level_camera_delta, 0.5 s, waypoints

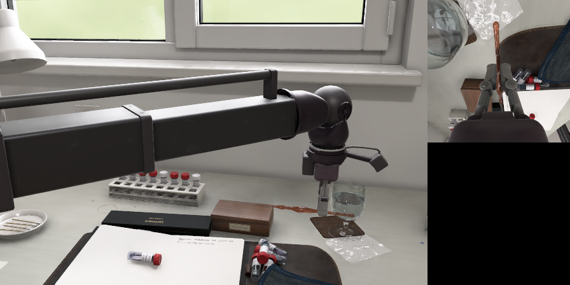R 201 370 749, 0 100 2, -17 2 -99, 5. Camera 459, 0 30 95, 100 1 0

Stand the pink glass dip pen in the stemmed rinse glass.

R500457500500500500495
